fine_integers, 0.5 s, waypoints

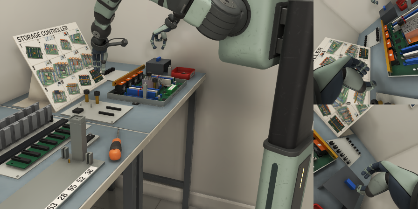R 672 -250 134, 1 0 -100, 94 35 1, 28, tips 12 19 104, 20 60 105, 5 59 105, -8 34 56. L 591 184 114, 0 0 -100, -85 53 0, 30, tips 13 -18 104, 18 -61 105, 3 -61 105, -10 -61 102. Base. Camera -434 1052 481, 61 -71 -36, -75 -66 2
67248,-24984,13388,17926,25711,94,2769,1245,1918,10418,1984,5964,10515,510,5929,10508,-824,3351,5598,59145,18434,11408,15230,-27411,6,3005,1252,-1792,10416,1765,-6055,10504,322,-6059,10544,-1035,-6123,10223,0,0,0

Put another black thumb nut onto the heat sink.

67237,-24925,13400,17932,25719,88,2804,1248,1906,10418,1983,6033,10515,509,5936,10504,-823,3354,5627,60099,25835,5926,17945,-25700,4,2978,1148,-1849,10414,1798,-5995,10546,319,-6076,10550,-1030,-6104,10219,2,5,1
